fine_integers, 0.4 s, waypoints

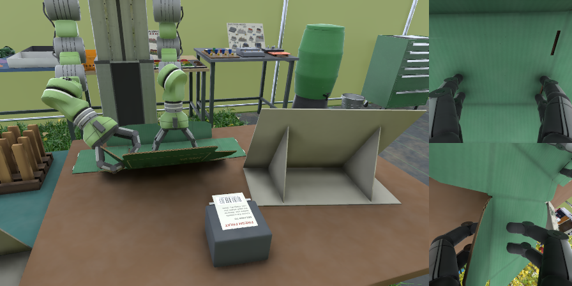R 685 7 91, 41 64 -65, -47 76 45, 26, tips 19 -25 130, 18 17 126, -18 17 126, -18 -27 128. L 529 149 17, 14 -1 -99, 7 100 -1, 126, tips 19 76 146, 18 -73 146, -18 -74 147, -18 74 147. Base. Camera 1365 35 486, -85 26 -45, 27 96 3
68513,733,9062,-4464,23922,8103,2586,1877,-2517,12960,1842,1669,12599,-1842,1702,12616,-1842,-2731,12799,52949,14882,1699,995,30005,-149,12610,1881,7606,14591,1842,-7346,14637,-1842,-7400,14675,-1842,7405,14655,0,0,0

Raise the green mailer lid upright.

68686,1170,9149,-4624,23965,8132,3500,1876,-2916,13067,1842,2278,12913,-1842,2327,12931,-1842,-2439,12903,52572,14679,-115,1481,29997,-116,11801,1581,5701,15192,1842,-6210,15009,-1842,-7368,14688,-1842,7407,14654,-11,15,4
